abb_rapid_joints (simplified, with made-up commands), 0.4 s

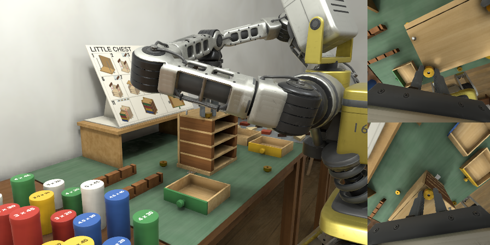R joints 134 22 -123 95 -49 76 91, 430 -88 198, 0 1 -100, -57 -82 -1, 23. L joints 104 28 -79 111 109 -102 -128, 349 63 197, 0 0 -100, -57 -82 0, 25. Torso joints 336. Base. Camera -141 825 383, 59 -77 -23, -79 -61 0
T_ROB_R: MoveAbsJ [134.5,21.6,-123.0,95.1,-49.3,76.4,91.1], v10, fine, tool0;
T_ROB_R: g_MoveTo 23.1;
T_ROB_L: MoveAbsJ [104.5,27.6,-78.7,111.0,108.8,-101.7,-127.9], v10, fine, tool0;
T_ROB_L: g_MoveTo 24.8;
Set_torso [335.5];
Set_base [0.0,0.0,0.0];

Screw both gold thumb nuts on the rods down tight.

T_ROB_R: MoveAbsJ [134.8,21.4,-123.4,94.9,-48.4,76.2,95.3], v10, fine, tool0;
T_ROB_R: g_MoveTo 35.1;
T_ROB_L: MoveAbsJ [104.5,27.5,-78.9,111.0,108.8,-101.6,-132.4], v10, fine, tool0;
T_ROB_L: g_MoveTo 39.8;
